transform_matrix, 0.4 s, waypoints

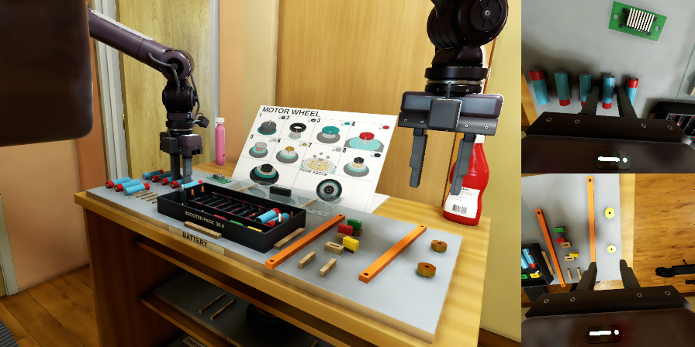R 474 -351 157, 0 0 -100, 0 -100 0, 40. L 515 234 34, 0 0 -100, 0 -100 0, 31. Base. Camera -25 -410 280, 78 57 -26, 59 -80 3
right matrix: 1.000 0.001 0.003 0.474 0.001 -1.000 0.002 -0.351 0.003 -0.002 -1.000 0.157; gripper: 0.040
left matrix: 1.000 0.000 -0.003 0.515 0.000 -1.000 0.004 0.234 -0.003 -0.004 -1.000 0.034; gripper: 0.031
base: 0.000 0.000 0.000

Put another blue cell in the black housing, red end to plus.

right matrix: 1.000 0.001 0.003 0.474 0.001 -1.000 0.001 -0.351 0.003 -0.001 -1.000 0.157
left matrix: 1.000 0.001 -0.002 0.515 0.001 -1.000 0.003 0.235 -0.002 -0.003 -1.000 0.035; gripper: 0.000
